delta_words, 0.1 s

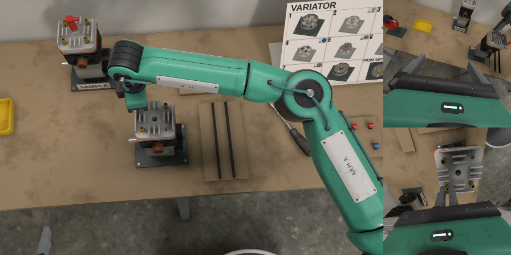R -140 865 405, 0 100 -1, 13 -1 -99, 9. L -354 751 54, -16 64 76, 98 1 20, 110. Base. Camera 1113, -1 93 37, 100 1 0

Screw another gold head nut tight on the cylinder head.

R right 0 cw 4 close 9 L right 0 B500500500
